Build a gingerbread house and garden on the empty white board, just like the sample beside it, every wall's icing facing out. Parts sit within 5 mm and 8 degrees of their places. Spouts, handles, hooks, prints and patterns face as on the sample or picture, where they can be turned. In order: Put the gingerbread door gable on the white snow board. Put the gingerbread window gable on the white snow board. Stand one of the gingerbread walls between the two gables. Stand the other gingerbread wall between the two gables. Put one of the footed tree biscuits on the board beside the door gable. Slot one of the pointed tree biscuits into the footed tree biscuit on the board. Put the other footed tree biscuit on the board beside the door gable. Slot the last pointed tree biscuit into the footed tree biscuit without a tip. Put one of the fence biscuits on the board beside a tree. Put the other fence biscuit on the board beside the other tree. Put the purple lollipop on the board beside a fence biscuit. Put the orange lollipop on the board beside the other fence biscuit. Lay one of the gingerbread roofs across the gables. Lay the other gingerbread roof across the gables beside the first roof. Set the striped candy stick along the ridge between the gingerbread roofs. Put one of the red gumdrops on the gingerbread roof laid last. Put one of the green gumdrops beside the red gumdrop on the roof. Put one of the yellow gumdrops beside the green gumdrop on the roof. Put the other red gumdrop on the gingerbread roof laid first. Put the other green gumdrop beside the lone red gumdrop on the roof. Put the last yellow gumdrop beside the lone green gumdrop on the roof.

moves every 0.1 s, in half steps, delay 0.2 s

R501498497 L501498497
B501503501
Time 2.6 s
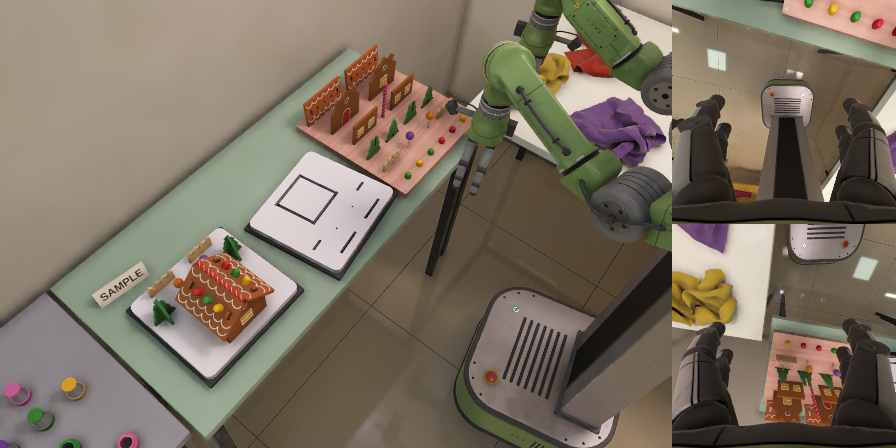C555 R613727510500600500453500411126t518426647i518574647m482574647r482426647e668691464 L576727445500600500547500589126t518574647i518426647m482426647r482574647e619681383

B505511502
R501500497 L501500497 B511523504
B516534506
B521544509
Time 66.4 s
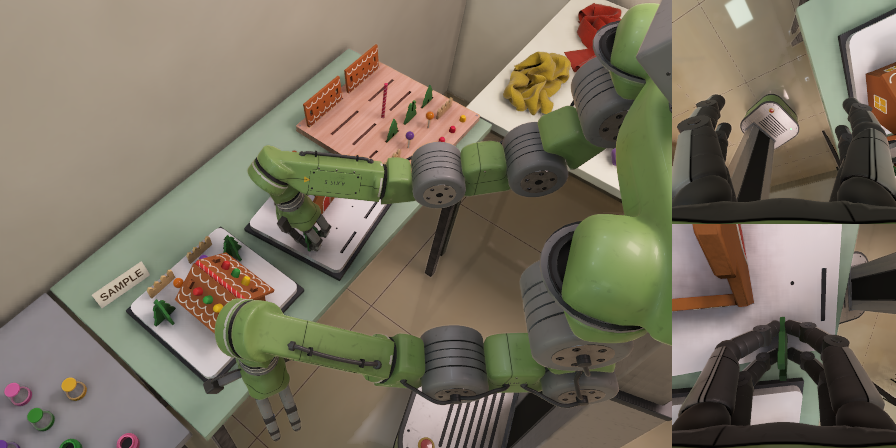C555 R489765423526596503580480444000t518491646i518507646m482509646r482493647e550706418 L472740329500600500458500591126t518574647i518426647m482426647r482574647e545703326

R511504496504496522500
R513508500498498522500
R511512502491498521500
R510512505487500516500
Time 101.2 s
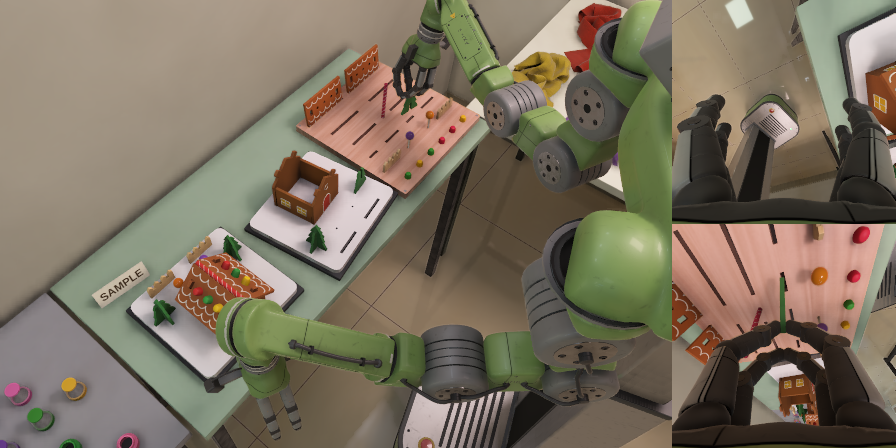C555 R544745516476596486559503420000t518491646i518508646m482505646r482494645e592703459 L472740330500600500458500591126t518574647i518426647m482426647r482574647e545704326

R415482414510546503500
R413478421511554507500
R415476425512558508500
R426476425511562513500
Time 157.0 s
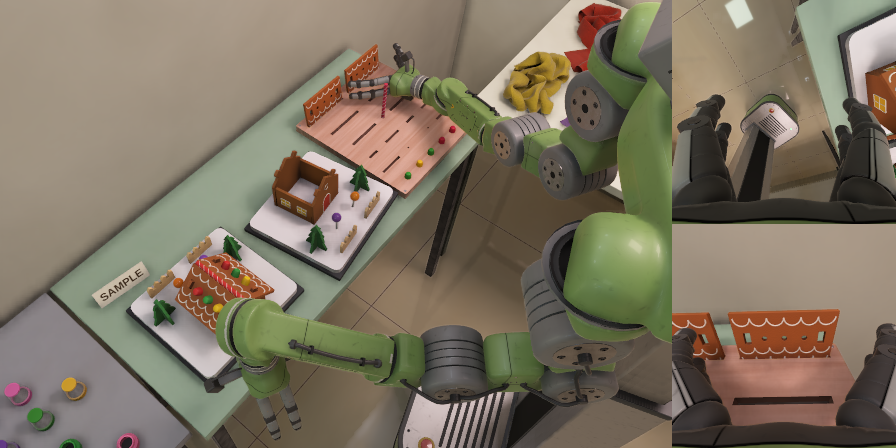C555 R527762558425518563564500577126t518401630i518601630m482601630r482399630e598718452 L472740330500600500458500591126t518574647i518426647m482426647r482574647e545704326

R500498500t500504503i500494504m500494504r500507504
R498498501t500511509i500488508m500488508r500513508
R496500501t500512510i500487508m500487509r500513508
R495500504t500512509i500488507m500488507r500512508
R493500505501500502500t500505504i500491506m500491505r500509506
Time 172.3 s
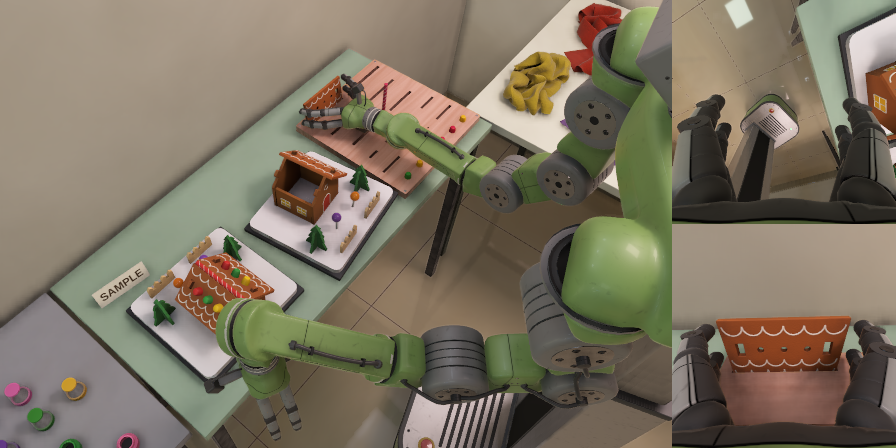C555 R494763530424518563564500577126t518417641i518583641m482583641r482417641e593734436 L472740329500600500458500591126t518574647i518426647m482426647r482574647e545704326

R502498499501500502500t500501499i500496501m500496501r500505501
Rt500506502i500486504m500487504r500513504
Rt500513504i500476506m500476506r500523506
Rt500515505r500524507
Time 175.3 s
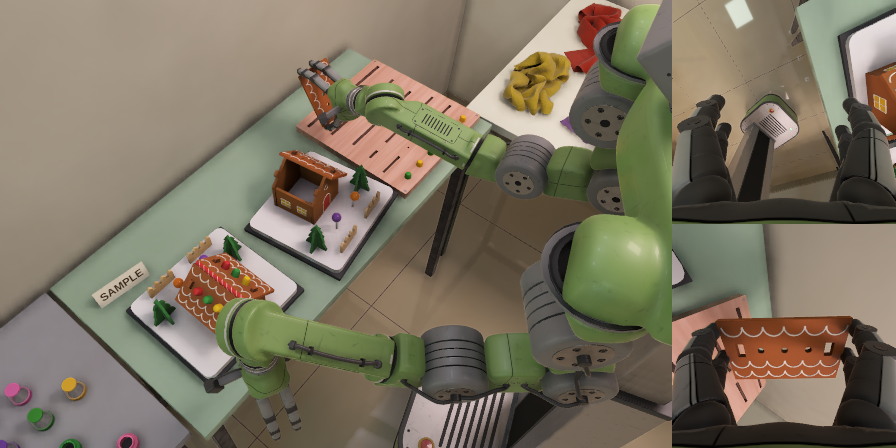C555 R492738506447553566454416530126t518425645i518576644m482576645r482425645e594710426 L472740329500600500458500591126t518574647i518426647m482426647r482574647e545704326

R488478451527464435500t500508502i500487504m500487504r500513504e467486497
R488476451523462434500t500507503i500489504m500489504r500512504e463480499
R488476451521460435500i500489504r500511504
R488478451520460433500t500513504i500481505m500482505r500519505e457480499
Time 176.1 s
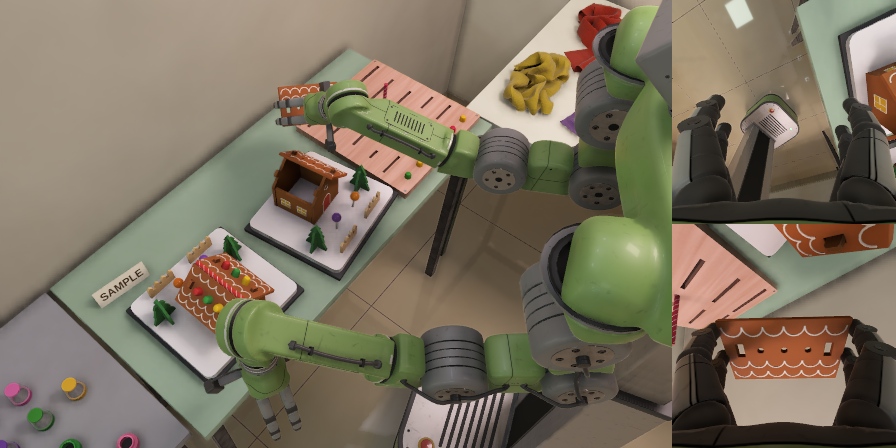C555 R487730486470570565406490467126t518425645i518576644m482576645r482424645e580704425 L472740329500600500458500591126t518574647i518426647m482426647r482574647e545704326

R488478451510454435500t500508502i500487504m500487504r500513504
R488480451506452436500t500507502i500489504m500489504r500511504
R489484453504452437500i500490504m500490504r500510504
R490494455502452437500t500506502i500491503m500491503r500509503
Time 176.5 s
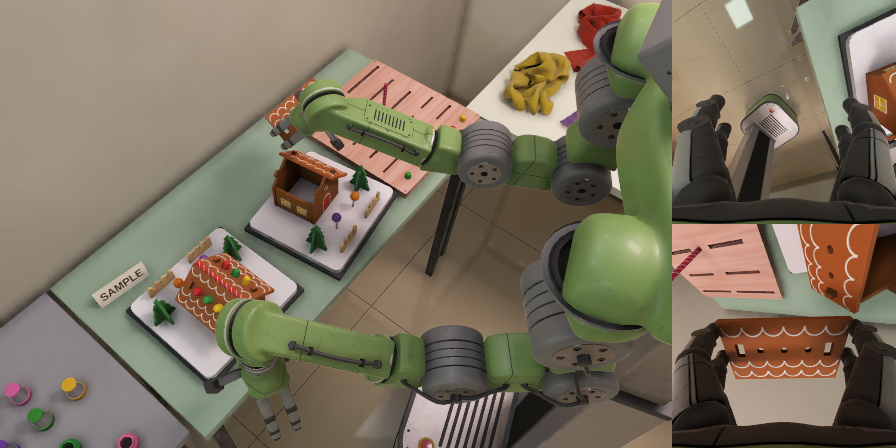C555 R485726476484576563428534440126t518424645i518576644m482576645r482424645e571697423 L472740329500600500458500591126t518574647i518426647m482426647r482574647e545703326

R490502455500450436500t500508503i500488504m500488504r500512504
R490512455496450437500t500514505i500478506m500479506r500521506e451478488
R490520457494450438500t500515505i500477506m500478506r500522506e451486488
R490524457492450439500m500478506e449494489
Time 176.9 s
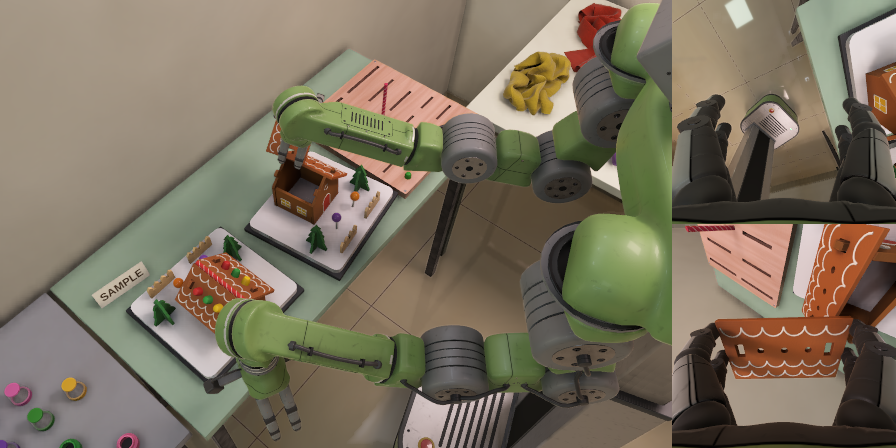C555 R482726466497579561475558423126t518424644i518577644m482577645r482424645e561690421 L472740329500600500458500591126t518574647i518426647m482426647r482574647e545703326

R490524457489450440500m500478506r500522506
R490524457487450441500t500512503i500481505m500482505r500518505
R490524457485448442500t500510503i500484505m500485505r500515505
R490526457482448440500t500509503i500486505m500487504r500513504
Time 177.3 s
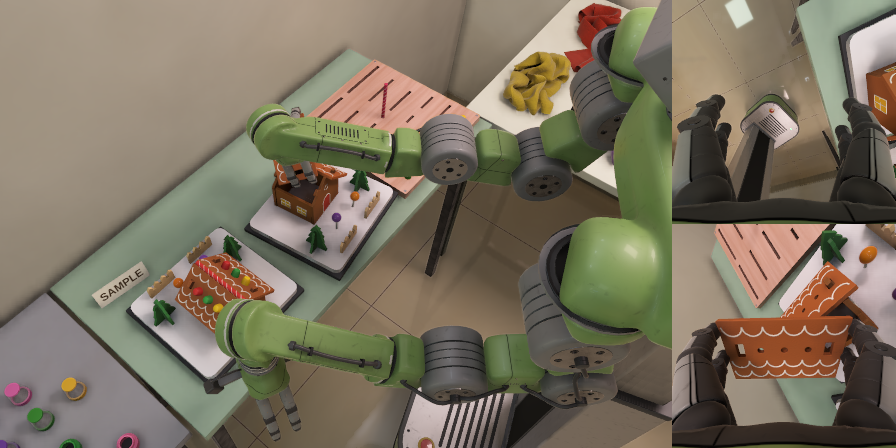C555 R480731457512581558529553420126t518425645i518576644m482576645r482425645e552688418 L472740329500600500458500591126t518574647i518426647m482426647r482574647e545704326

R491526459481450443500t500507503i500489505m500489504r500511504
R493526464479454450500t501506502i500490504m500491503r500509503
R496524472480462458500i500490503m500491503r500508503
R501522485486472469500t500512504i500483505m500484505r500516505
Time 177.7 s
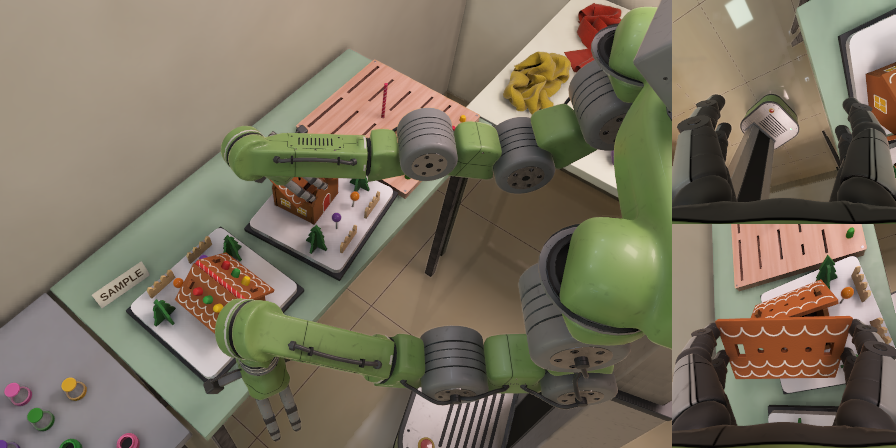C555 R478736448526580555572522434126t518424645i518577645m482576645r482424645e541681415 L472740329500600500458500591126t518574647i518426647m482426647r482574647e545704326

R504518494491482480500t500515505i500478506m500479506r500522506
R507514502t500516505i500478506m500478506
R506506504497498499500i500477506r500522506
Rt500512504i500481506m500481506r500518505
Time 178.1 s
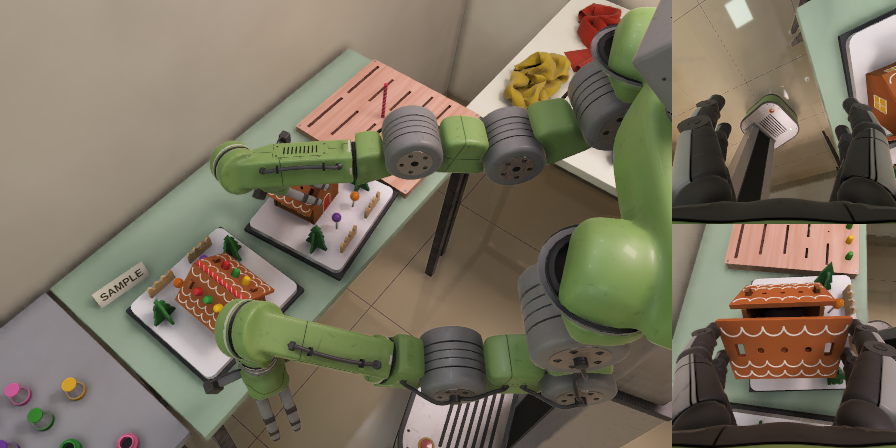C555 R478741445532579553585501447126t518424645i518576644m482576645r482424645e534678414 L472740329500600500458500591126t518574647i518426647m482426647r482574647e545704326

R505500502t500511503i500483505m500484505r500516505
Rt500509503i500485505m500486505r500514504
Ri500486505r500513504
Rt500508502i500487504m500488504r500511503
Rt500510503i500484505m500484505r500514505
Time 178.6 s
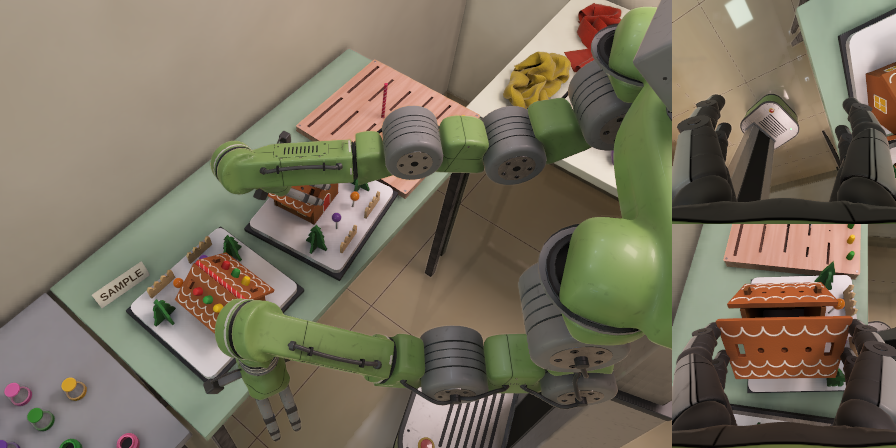C555 R478742445532579552585500448126t518424645i518576644m482576645r482424645e534679414 L472740329500600500458500591126t518574647i518426647m482426647r482574647e545704326

R507498502t500514504i500478506m500479506r500520506
R508498504t500515505i500478506m500478506r500522506
Rt500512504i500482505m500483505r500517505
Rt500510503i500485504m500486504r500514504
Rt500508503i500487504m500488504r500512504
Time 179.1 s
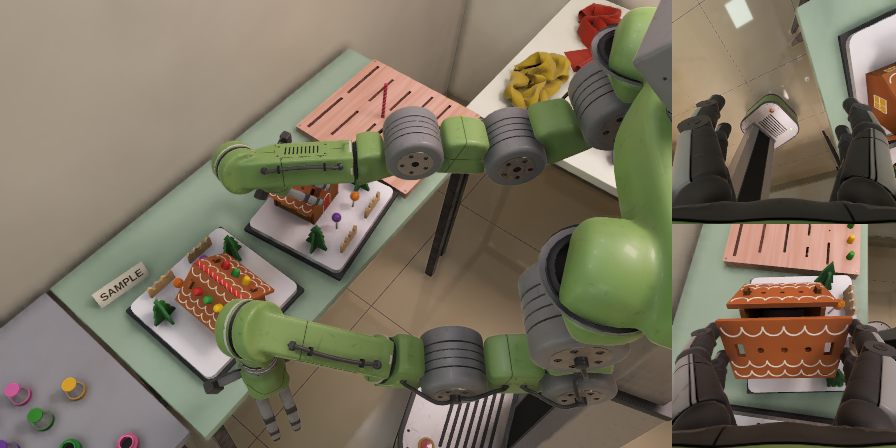C555 R478742445532579552585500448126t518424645i518576645m482576645r482424645e535679414 L472740329500600500458500591126t518574647i518426647m482426647r482574647e545704326

Ri500488504m500489504r500511504
R505500502t500507502i500490503m500491503r500509503
R506504504502498499500t500506502i500491503m500492503r500508503
R507506506t500509503i500488504m500489504r500512504e501518502
R507506506t500515505i500479507m500480506r500520506e501524502 Le496500501
Rt500516505i500478507m500478506r500522506e501518502 Le496498501
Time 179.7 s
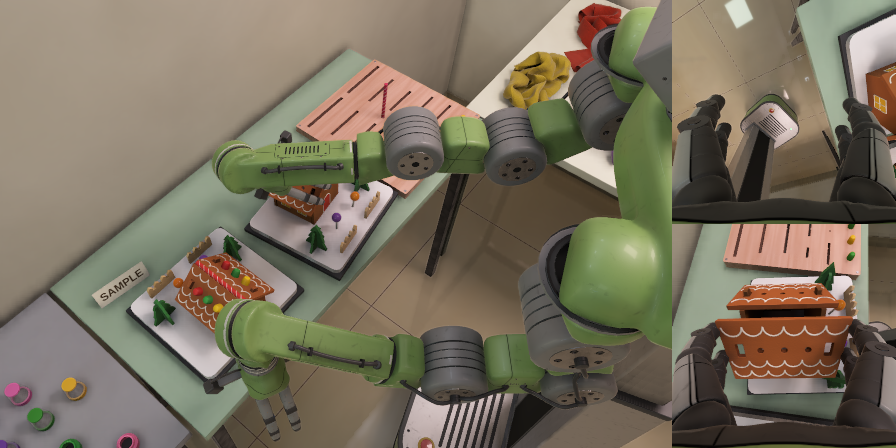C555 R479742446532579553585500448126t518424645i518576644m482577644r482424645e535679414 L472740329500600500458500591126t518574647i518426647m482426647r482574647e545704326

Ri500477507
Rt500512504i500481506m500482506r500517505
R504500500t500511503i500483505m500484505r500515504
Rt500510503i500485505m500486505r500513504
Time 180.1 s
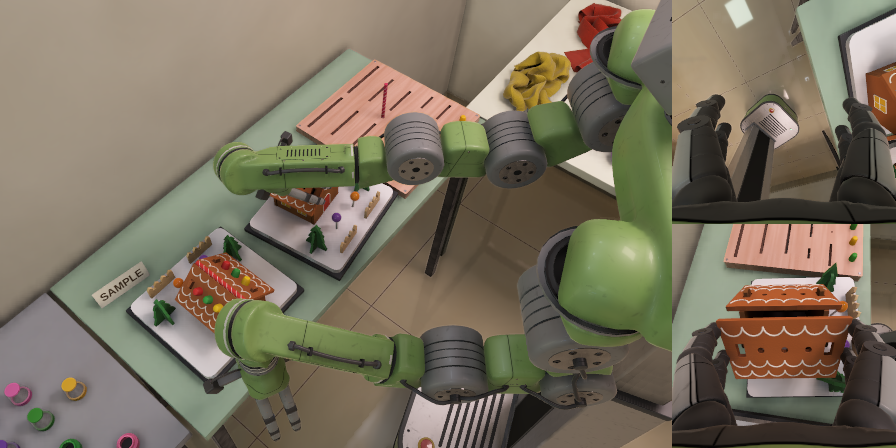C555 R479743447532578553586500448126t518425645i518576645m482576645r482425645e536683415 L472740329500600500458500591126t518574647i518426647m482426647r482574647e545703326

Rt500509503i500486504m500487504r500512504
R505498502t500508503i500487504m500488504r500511504
R506500504i500488504m500489504r500510504
R506504504i500489504m500490504
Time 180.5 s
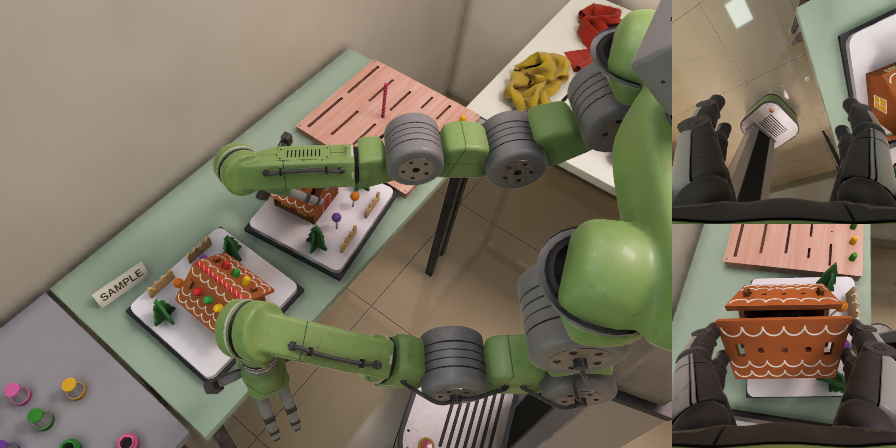C555 R479744447532578553586500448126t518424645i518576645m482576645r482424645e535683415 L472740329500600500458500591126t518574647i518426647m482426647r482574647e545704326

R506504504t500511503i500487504m500487504r500514504
R507506506t500515505i500479506m500480506r500521506
R509508507t500516504i500478506m500478506r500521506
R510510509i500477506r500521506
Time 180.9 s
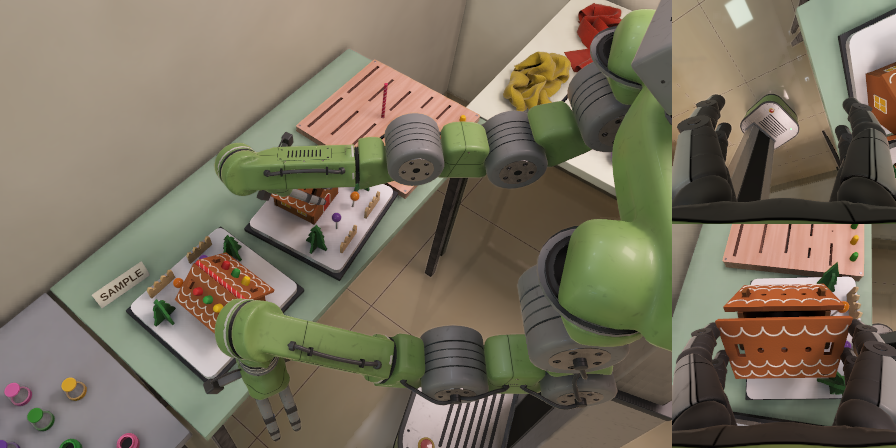C555 R479745447532578553586500448126t518424645i518577644m482577645r482424645e536684415 L472740329500600500458500591126t518574647i518426647m482426647r482574647e545704326

R510510509t500515504
R509508507
Rt500511504i500482506m500483505r500516505
Rt500509503i500485505m500486504r500513504
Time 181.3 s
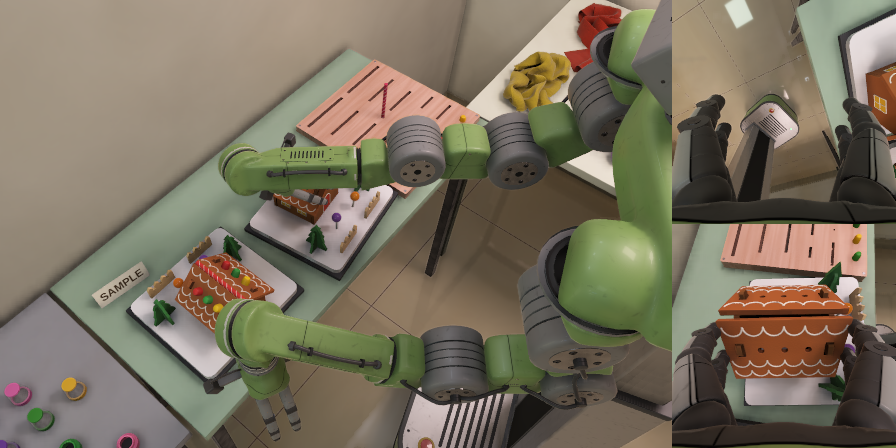C555 R480747449532578553586500448126t518425645i518576644m482576645r482425645e537686416 L472740329500600500458500591126t518574647i518426647m482426647r482574647e545704326

Rt500508502i500488504m500489503r500510503
Rt500507502i500489504m500490503r500509503
Rt500504502i500494502m500495502r500505502
Rt500500501i500499500m500500501r500501500
Ri500501500m500501500r500500501
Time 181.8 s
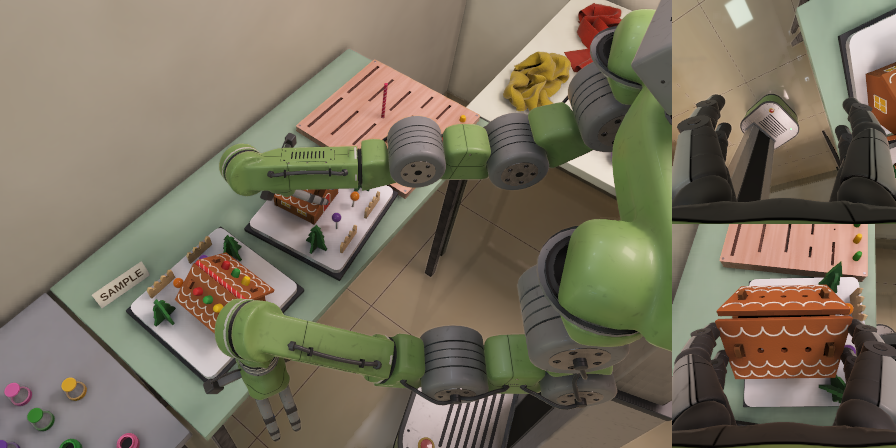C555 R480747449532578553586500448126t518423644i518577644m482577644r482423644e537686416 L472740329500600500458500591126t518574647i518426647m482426647r482574647e545704326

Rt500499500i500501500m500501500r500499500
Rt500499499i500502500m500501500r500499500
Rt500498498m500502499r500498499
Rt500493495i500506496m500506496r500494496
Rt500489493i500509493m500510493r500490493
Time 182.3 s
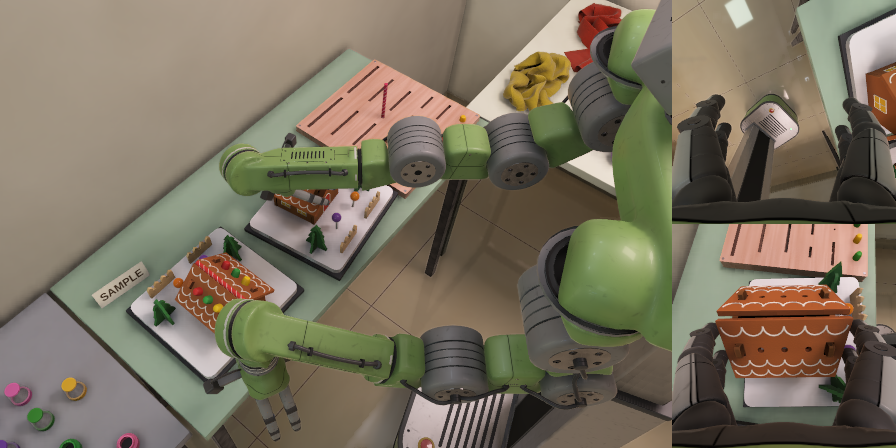C555 R480747449532578553586500448126t518422644i518580644m482579644r482422644e537686416 L472740329500600500458500591126t518574647i518426647m482426647r482574647e545704326

Rr500490493
Rt500495497i500506496r500494496
hold
hold
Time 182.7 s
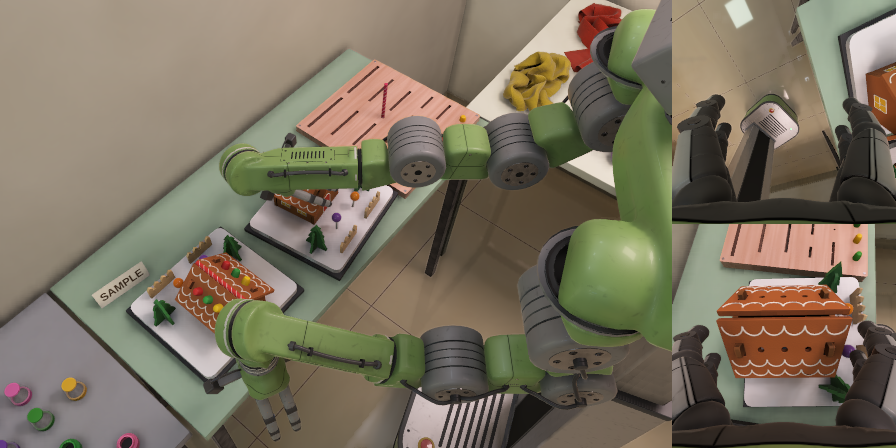C555 R480747449532578553586500448126t518411637i518587638m482588638r482413638e537686416 L472740329500600500458500591126t518574647i518426647m482426647r482574647e545704326

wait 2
R503498501m500499500
R501494497
R499486492
R495478487
R494474483
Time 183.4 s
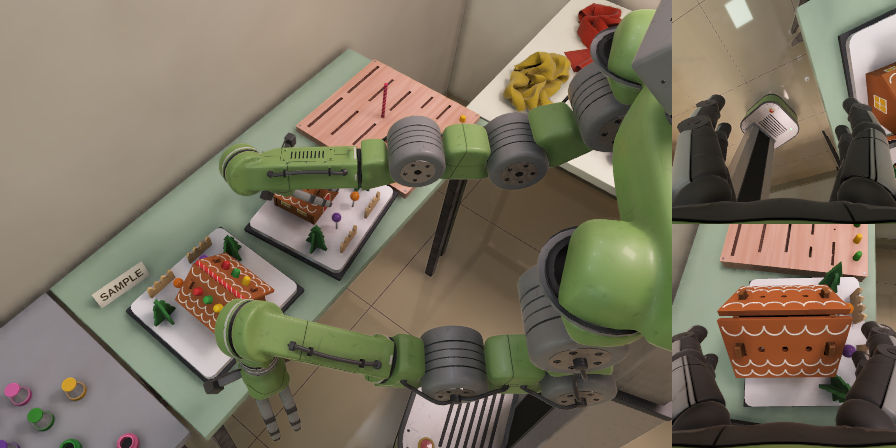C555 R480747449532578553586500448126t518411637i518589637m482588637r482411637e537686416 L472740329500600500458500591126t518574647i518426647m482426647r482574647e545704326

R493472481
R494476485
R497482491
R500490496
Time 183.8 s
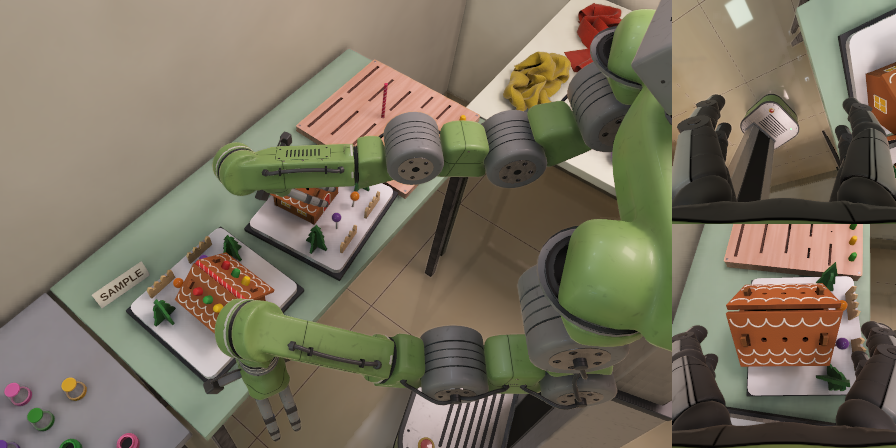C555 R478742446532578553586500448126t518411637i518589637m482588637r482411637e535682414 L472740329500600500458500591126t518574647i518426647m482426647r482574647e545704326

hold
hold
Ri500499500
Rt500503502i500497502m500498502r500502502
R504498500t500507505i500493505m500494505r500507505
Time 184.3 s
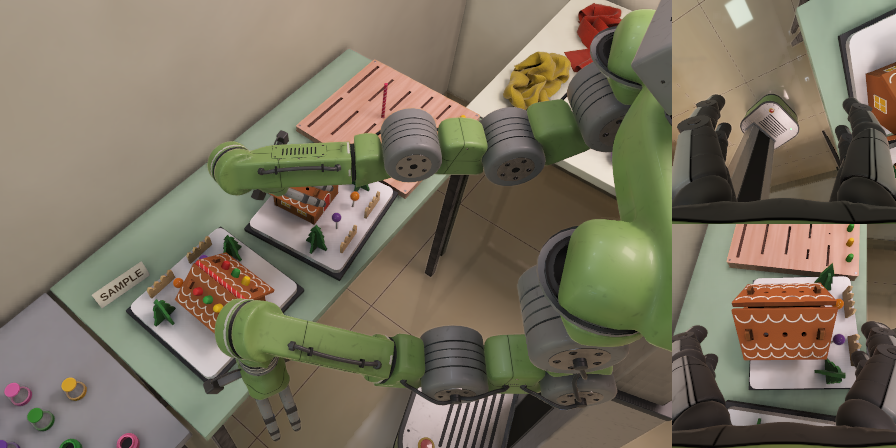C555 R477740444532578553586500448126t518411637i518589637m482588637r482411637e534679413 L472740329500600500458500591126t518574647i518426647m482426647r482574647e545704326

Rt500512508i500489508m500489508r500512508
Rt500512508i500487508m500487508r500513508
Rt500509505
hold
hold
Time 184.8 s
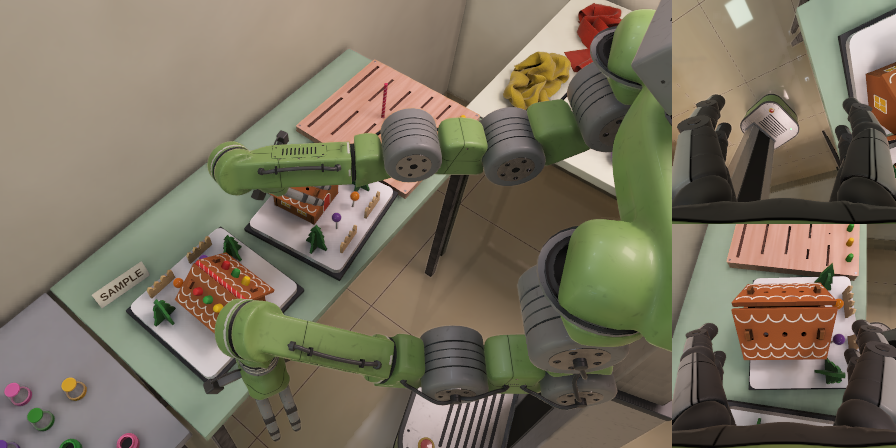C555 R477740444532578553586500448126t518421644i518580644m482580644r482421644e534679413 L472740329500600500458500591126t518574647i518426647m482426647r482574647e545704326

hold
R510492509t500503500i500496500m500496500r500503500
R518486521500502500500t500508500i500491500m500491500r500509500e515516512
R531474538t500511500i500488500m500488500r500512500e528532519
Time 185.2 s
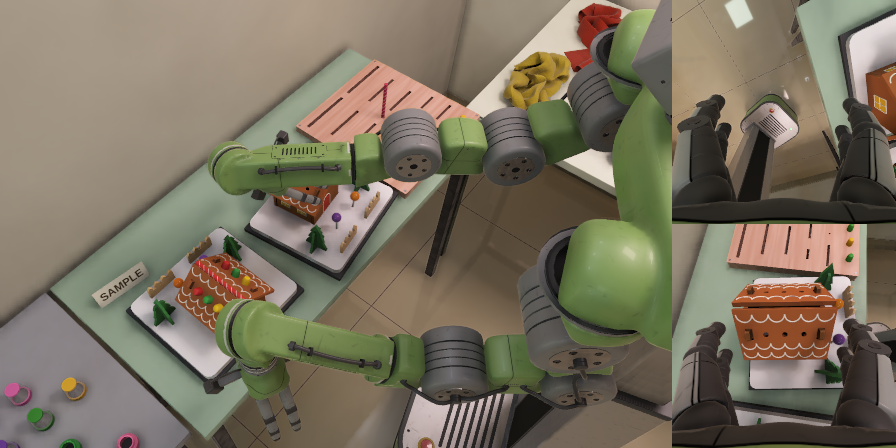C555 R477740444532578553586500448126t518426647i518574646m482574646r482426647e534679413 L472740329500600500458500591126t518574647i518426647m482426647r482574647e545704326

R541466553t500511500i500488500m500488500r500511500e538536527
R551460569t500508500i500488500m500488500r500510500
R559464579502502499500t500506500i500488500m500488500r500511500
R560478582503504497500t500505500i500488500m500488500r500511500
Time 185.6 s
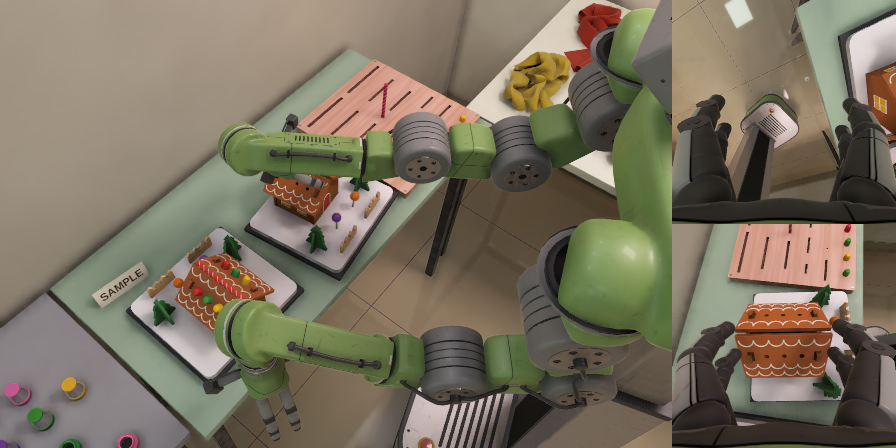C555 R483735453532579553585500448106t518439647i518561647m482561647r482439647e539685417 L472740329500600501458500591126t518574647i518426647m482426647r482574647e545703326

R560498582505506496500t500506499i500488499m500488499r500510499
R558520583505508496500t500507499i500488494m500488494r500511497
R558536581505510496500t500508499i500488489m500488489r500511493
R558542583507510495500t500509500i500487485m500487485r500513488e527534533 Le498502501
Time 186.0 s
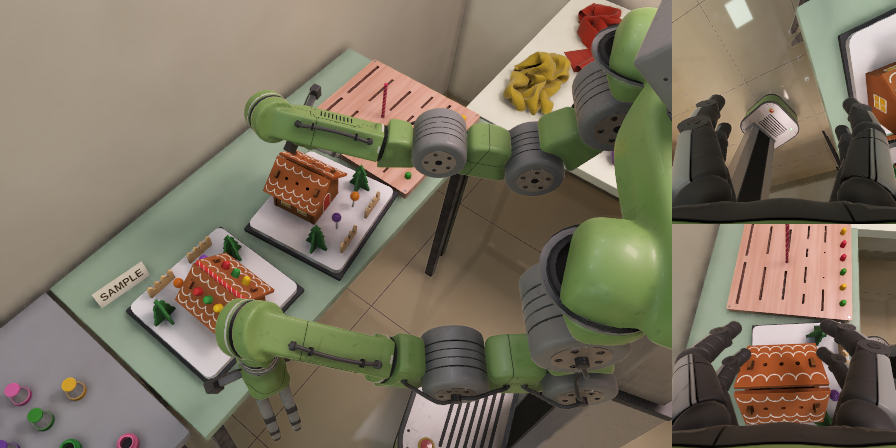C555 R493731467534577553584500446087t518445647i518548647m482548646r482450647e549690424 L472740329500600501458500591126t518574647i518426647m482426647r482574647e545703326

R560544582507508495500t500509497i500489489m500489489r500513486
R560544582507508495500t500509493i500489494m500489494r500511490
R560546582505508496500t500509489i500495498m500495498r500510495
R560546582506506498500t500512487i500496499m500495499r500503498
